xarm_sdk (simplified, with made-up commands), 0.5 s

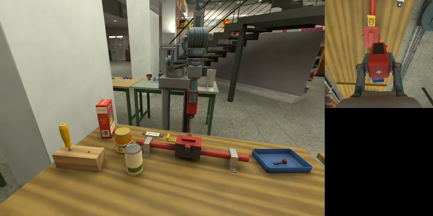R 849 212 278, 0 1 -100, -99 -12 0, 41. Base. Camera 1471 239 485, -89 -23 -39, -24 97 0
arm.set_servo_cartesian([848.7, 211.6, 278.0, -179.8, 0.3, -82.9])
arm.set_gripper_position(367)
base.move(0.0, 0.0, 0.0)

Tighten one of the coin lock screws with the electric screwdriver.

arm.set_servo_cartesian([848.7, 211.6, 265.4, -180.1, 0.2, -83.0])
arm.set_gripper_position(280)
